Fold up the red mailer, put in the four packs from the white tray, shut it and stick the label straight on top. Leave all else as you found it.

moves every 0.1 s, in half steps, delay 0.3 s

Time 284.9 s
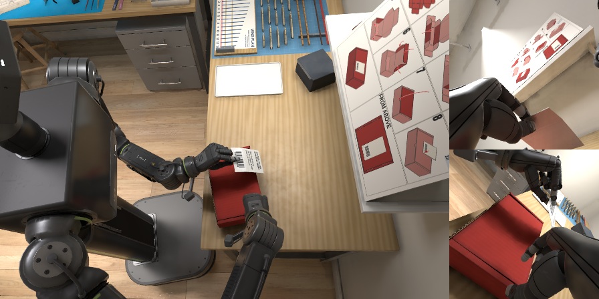C564 R498701297500600500487500599024t512514605i513564605m506536563r492534555l482533550e468647210 L487688330587547517458587476000t513467604i515458605m506462553r491464547l482465542e379701362

hold
hold
L499500501
hold
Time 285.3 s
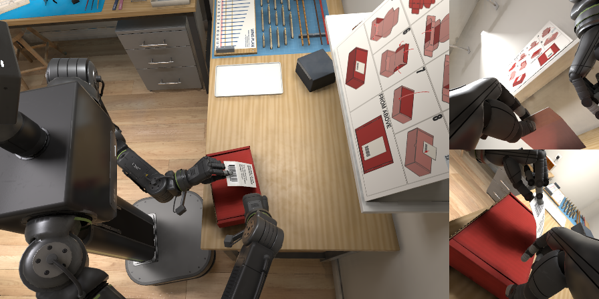C564 R498700296500600500487500599024t512514605i513564605m506536563r492534555l482533550e468647210 L483689322587547516457587476000t513466604i515458605m506462553r491464547l482465542e379701360

hold
hold
hold
L498500504
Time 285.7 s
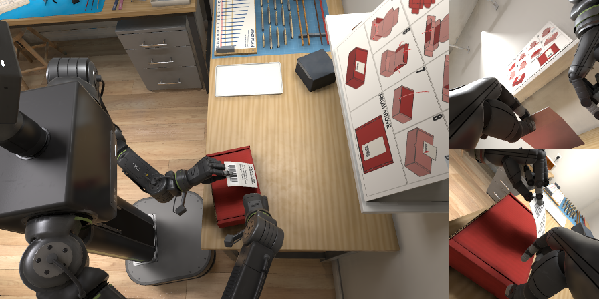C564 R498700296500600500487500599024t512514605i513564605m506536563r492534555l482533550e468647210 L483689322587547515457587476000t513466604i515458605m506462553r491464547l482465542e379701360

hold
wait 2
L496506501496498498500
L494514500493496498500
L492520499490496498500
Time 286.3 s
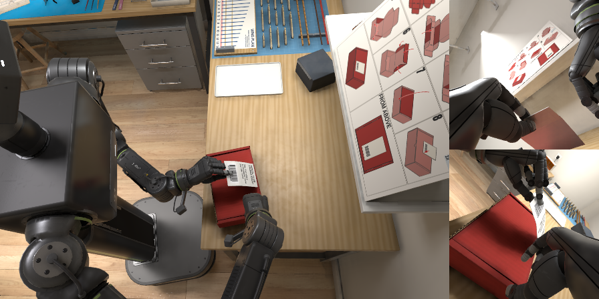C564 R498701296500600500487500599024t512514605i513564605m506536563r492534555l482533550e468647210 L483690322587547515457587476000t513466604i515458605m506462553r491464547l482465542e379701361

L492522499490496498500
L490526501
R498500507 L487530501
R498502534 L483530499499500501500
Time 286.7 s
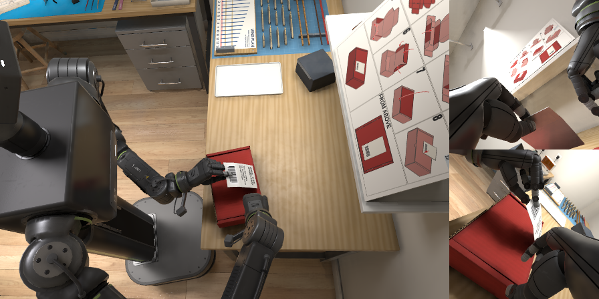C564 R498701296500600500487500599024t512514605i513564605m506536563r492534555l482533550e468647210 L483692322587546515459587472000t513466604i515458605m506462553r491464547l482465542e379701360

R496504565500498500500 L479532497
R493504586 L476532497
R494506593 L477532499
R493508594 L477532499
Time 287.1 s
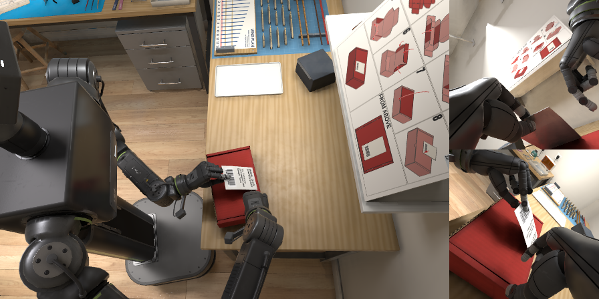C564 R498701300500600500487500599024t512514605i513564605m506536563r492534555l482533550e469647211 L480698322587547515459586470000t513466604i515458605m506462553r491464547l482465542e378701361

R493510592e534512572 L479532497
R493520573 L486522499
R493530552
R494532527
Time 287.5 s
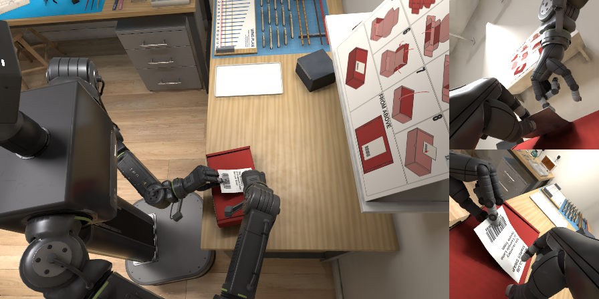C564 R497702316499600499486501599024t512514605i513564605m506536563r492534555l482533550e476651223 L477704321587547514459586470000t513466604i515458605m506462553r491464547l482465542e377700363

R496528511 L497498500
R497526503501500499500
R497522500
R499516499
